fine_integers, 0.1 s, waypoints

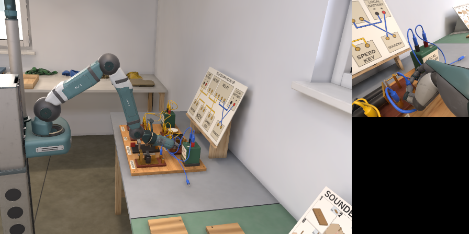R 671 -66 63, 72 46 -52, 51 -86 -4, 1, tips 17 36 107, 19 58 110, 6 45 63. Base. Camera 38 -1443 755, 39 86 -33, 92 -39 7
67116,-6588,6280,-24217,-6418,-13478,57,1651,3587,10680,1873,5790,10952,623,4498,6256,0,0,0

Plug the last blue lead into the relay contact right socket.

67144,-6594,6320,-24182,-6468,-13502,0,2073,5917,9062,2328,3465,9097,625,4470,6296,14,0,4
